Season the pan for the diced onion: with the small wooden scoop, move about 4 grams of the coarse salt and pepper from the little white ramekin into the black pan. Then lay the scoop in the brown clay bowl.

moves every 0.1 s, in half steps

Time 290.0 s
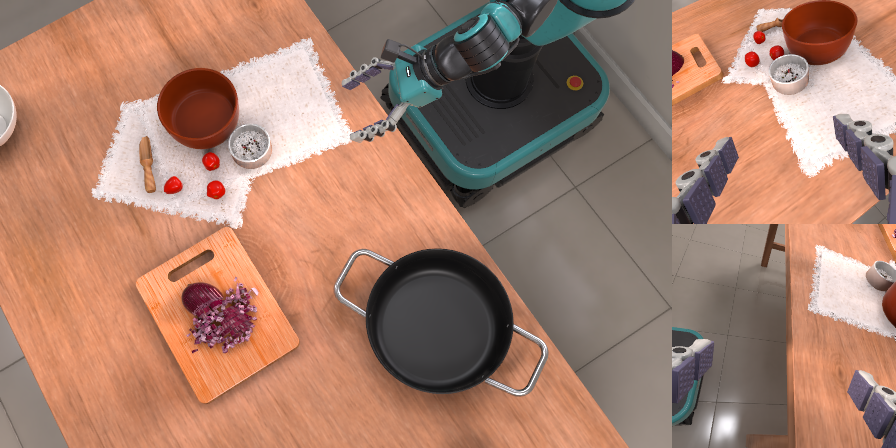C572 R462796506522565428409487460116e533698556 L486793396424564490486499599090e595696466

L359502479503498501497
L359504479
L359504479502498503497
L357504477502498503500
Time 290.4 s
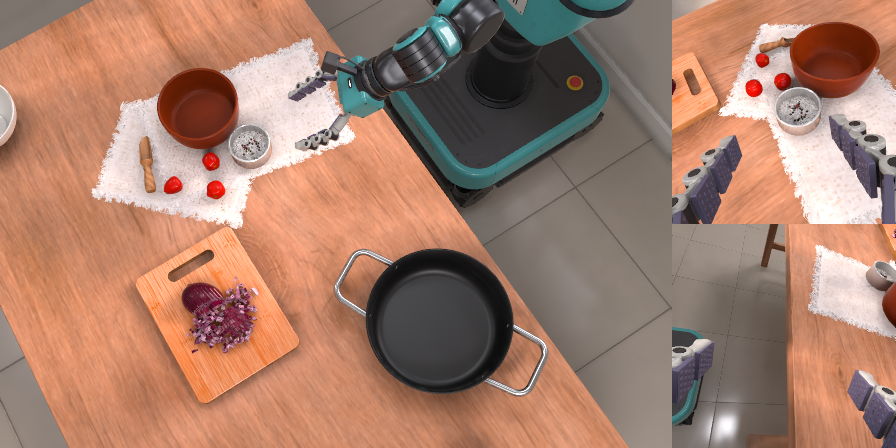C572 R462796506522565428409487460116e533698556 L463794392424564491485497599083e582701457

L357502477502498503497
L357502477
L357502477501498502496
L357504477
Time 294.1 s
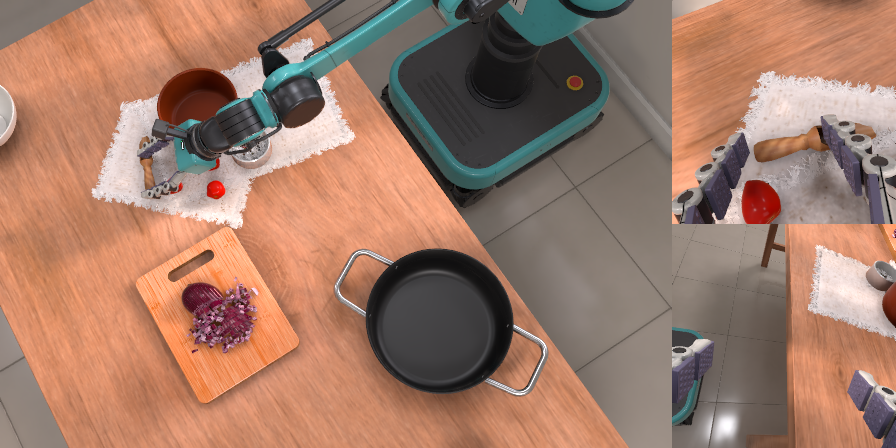C572 R462796506522565427409487460116e534698556 L393822381423563492484493598070e534764438

L502500499
hold
hold
hold
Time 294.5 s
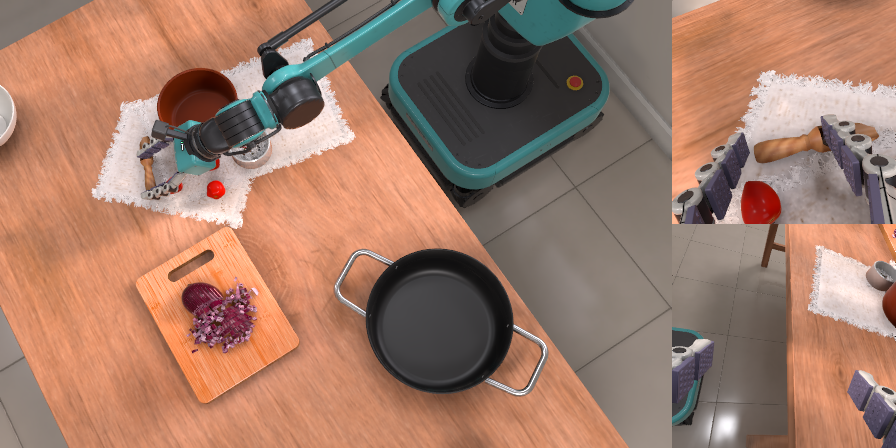C572 R462796507522565427409487460116e534698556 L392823380423563492484493598070e534765438

L503496501500500500460
L503496501500500500460
L503496501500500500460
hold
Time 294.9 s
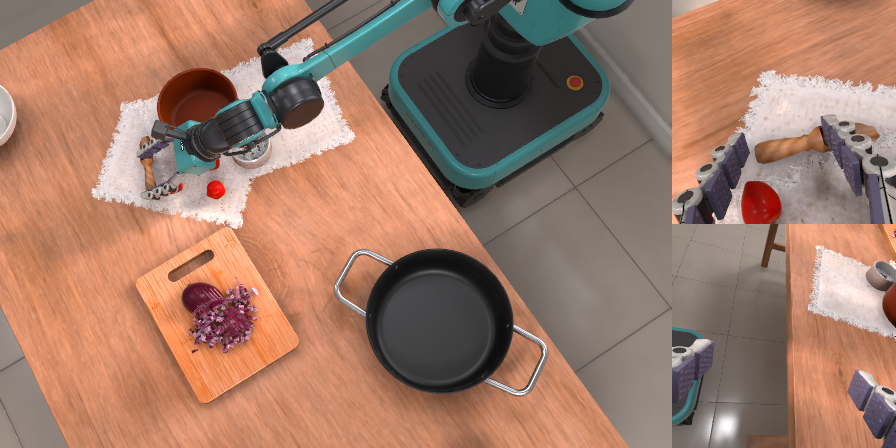C572 R462796507522565427409487460116e533698556 L392823380423563492484493598070e533765438

hold
hold
L503496501500500500490
L503498501500500500490
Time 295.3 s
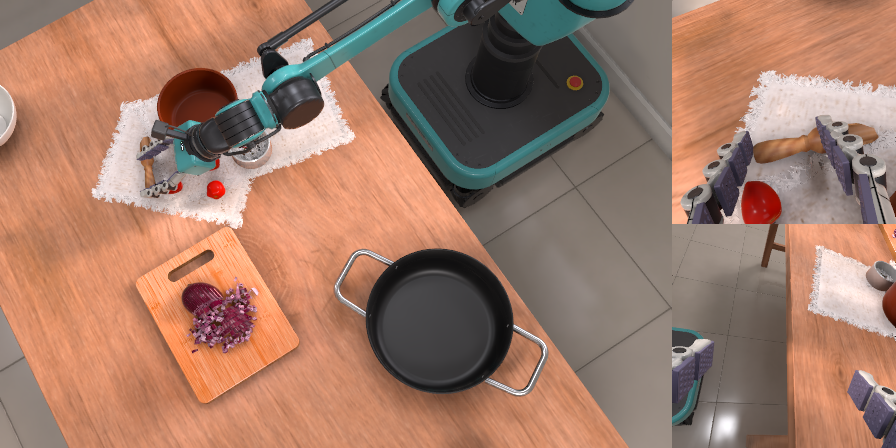C572 R462796507522565427409487460116e533698556 L392823380423563492484493598061e533765438

L503498501500500500490
hold
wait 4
L506486498
L509474496
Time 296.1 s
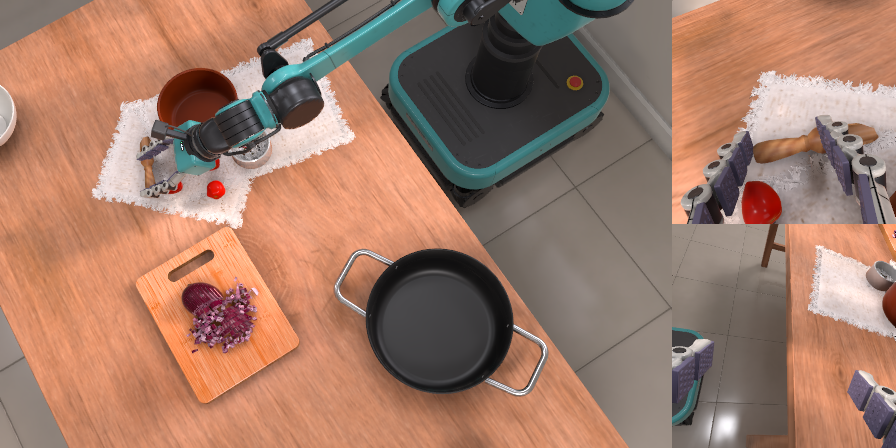C572 R462796506522565427409487460116e533698556 L392822380423563492484493598061e533765438

L515452490
L522434483
L539424469
L558424457
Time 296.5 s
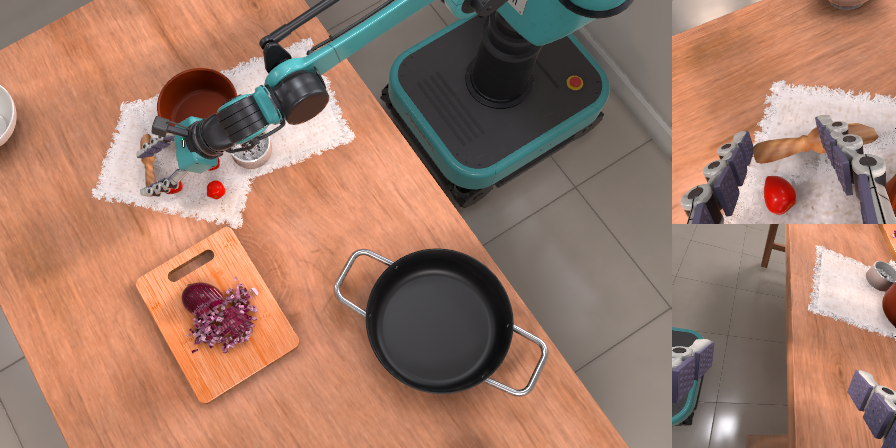C572 R462796507522565427409487460116e533698556 L395814378423564492484493598061e536759438

L582436446500500500500
L601450442
L618470446501500494500
L629486453502500492500
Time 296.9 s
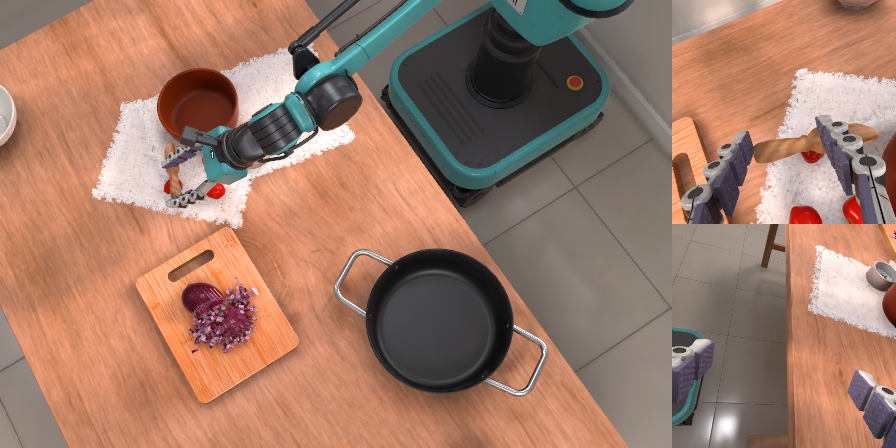C572 R462796506522565427409487460116e533698556 L410806369423564491484493598061e544743435

L635498461502500489500
L637506464502502489500
L635512465504502488500
L631520466504502488500
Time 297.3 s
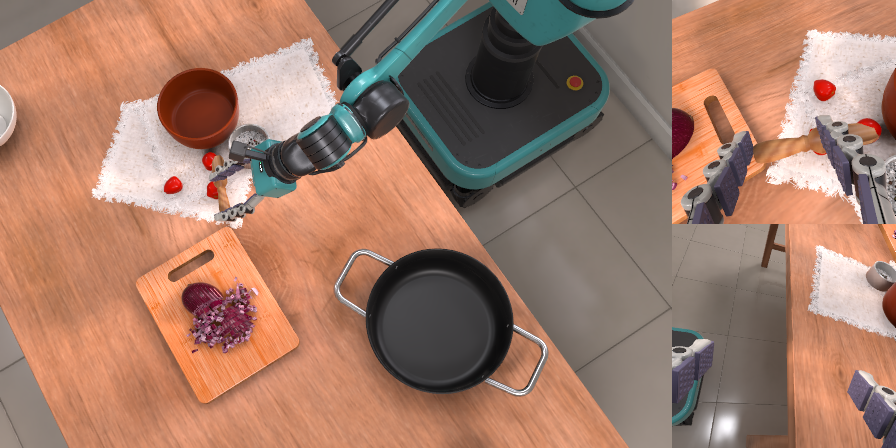C572 R462796506522565427409487460116e533698556 L434807362427568493484493598061e554731434

L614536470502500489500
L595552473
L572564478
L553568482
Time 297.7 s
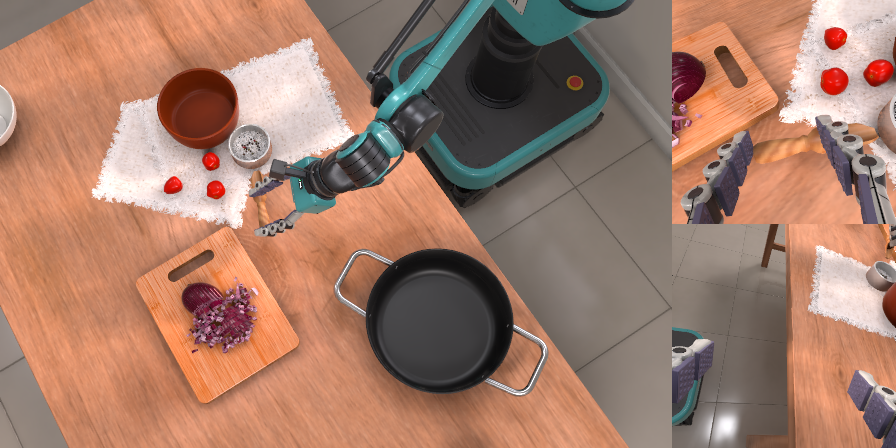C572 R462796506522565427409487460116e533698556 L449815358429571493483493598061e560727432

L531558489
L518542495
L507522500
L504508502501500497510
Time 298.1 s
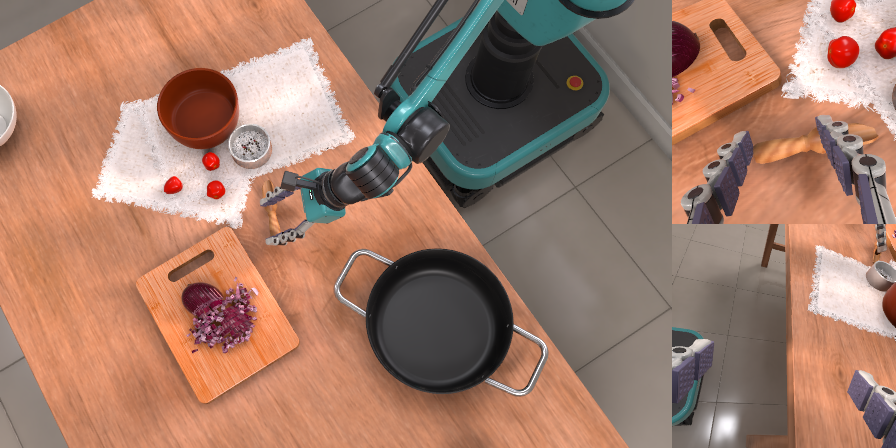C572 R462796506522565428409487460116e533698556 L452822357430571493483493598061e560730429

hold
L501498502500500500500
hold
hold
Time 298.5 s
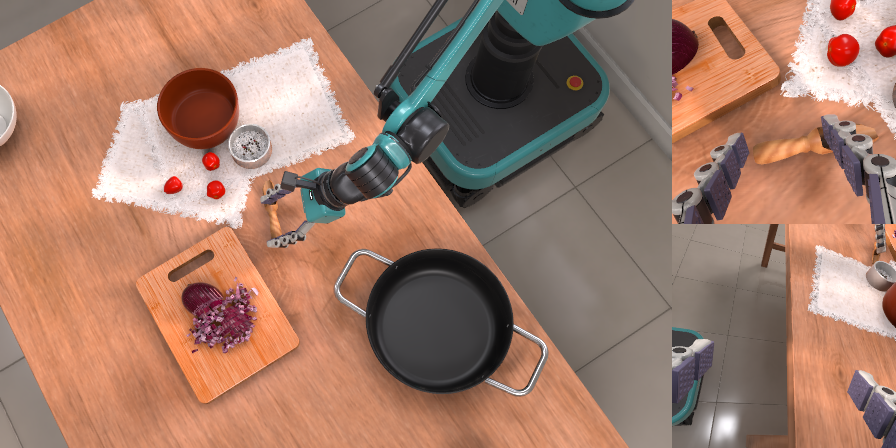C572 R462796506522565428409487460116e533698556 L452823357430571493483493598071e560730429

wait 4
L501496502
hold
hold
L501480502500502500500
L501464502499504498497
L503460501492512496500
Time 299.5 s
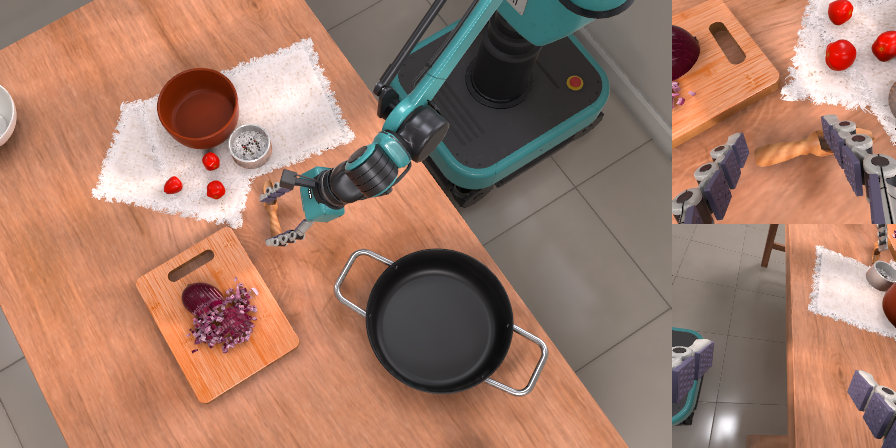C572 R462796506522565428409487460116e533698556 L451821357430571494484493598071e560729429

L503468501486522493493
L503482501480534492500
L504490499479540490496
L506496501476542489500
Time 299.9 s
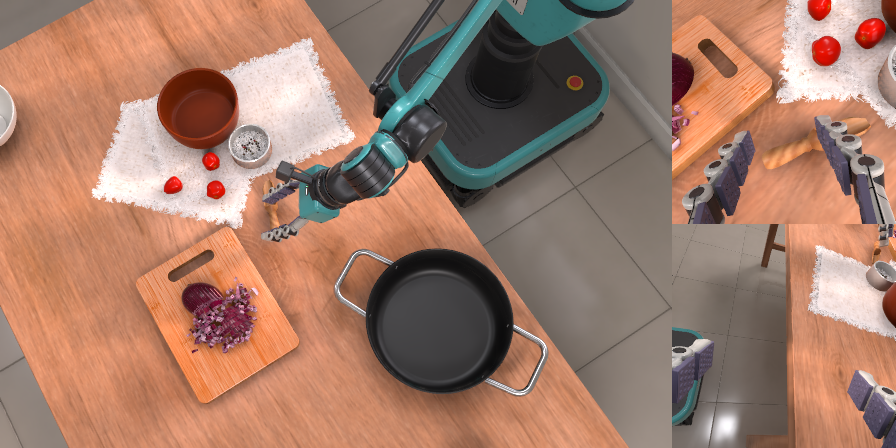C572 R462796506522565427409487460116e533698556 L452817357433574498499503600059e561729429

L506496501475542488496
L506496501475542488500
L506496501475542488496
L506498501475542488500
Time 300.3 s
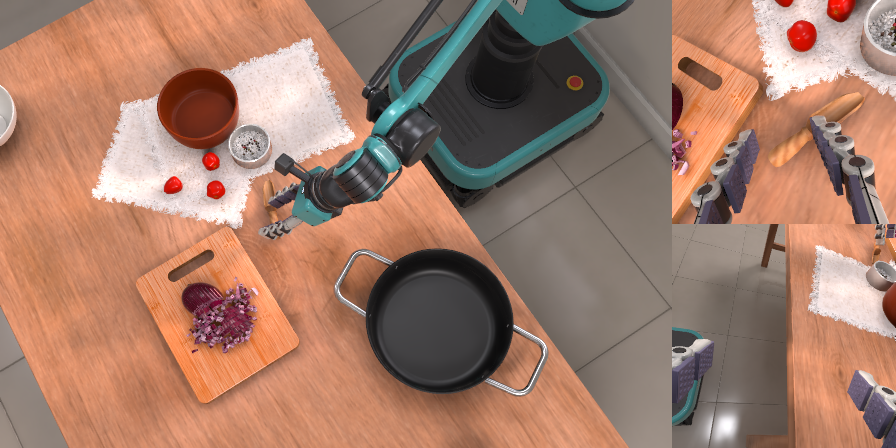C572 R462796506522565427409487460116e533698556 L452817357439579503526517595051e560731428

L506498501475542488496
L506496501475542488500
L506496501475542488496
L506496501475542488500
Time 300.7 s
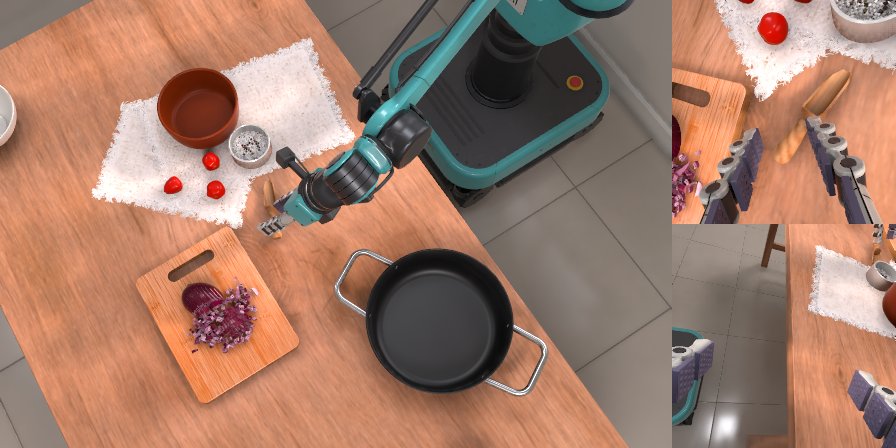C572 R462796506522565427409487460116e533698556 L453817357446584505549527583043e558733428

L506496501475542488496
L504496499477542487500
L504496499477542487496
L506496498475542488500
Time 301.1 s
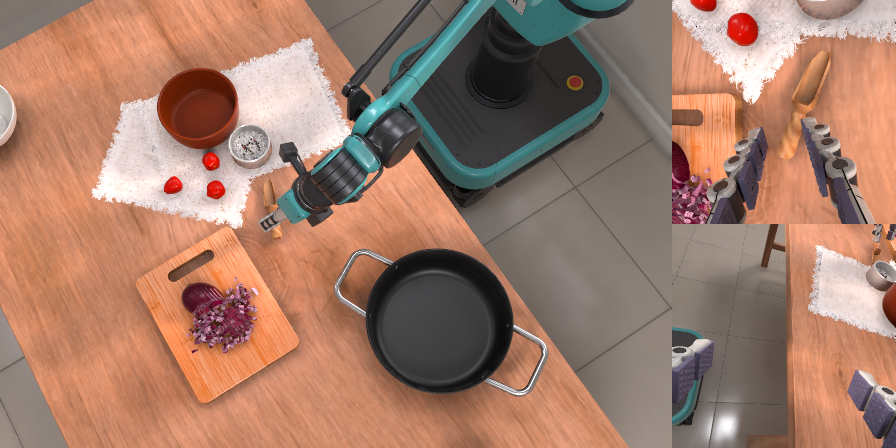C572 R462796506522565428409487460116e533698556 L454817357454588506569532565035e556735427

L506496501475542488496
L506496501475542488500
L506496501475542488496
L504496499475542488500
